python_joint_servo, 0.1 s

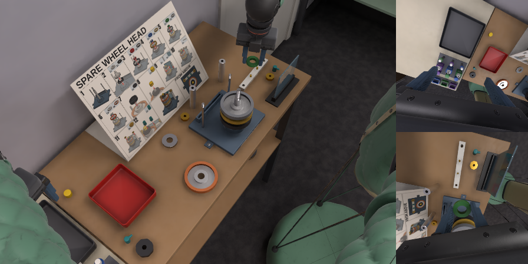R joints 89 49 -100 134 -98 82 160, 541 -133 1034, 0 0 -100, -96 -27 -1, 39. L joints -31 117 20 101 111 -73 19, 708 594 1186, 0 0 -100, 0 -100 0, 110. Torso joints 775. Camera 298 659 1903, 26 -47 -84, -88 -47 -1
right.servo_j([1.559, 0.852, -1.743, 2.333, -1.714, 1.438, 2.786])
right.gripper.move(0.039)
left.servo_j([-0.532, 2.043, 0.350, 1.755, 1.937, -1.280, 0.336])
left.gripper.move(0.110)
torso.move(0.775)

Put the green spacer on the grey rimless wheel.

right.servo_j([1.588, 0.750, -1.706, 2.334, -1.648, 1.469, 2.782])
right.gripper.move(0.029)
left.servo_j([-0.534, 2.044, 0.346, 1.755, 1.938, -1.274, 0.335])
torso.move(0.777)
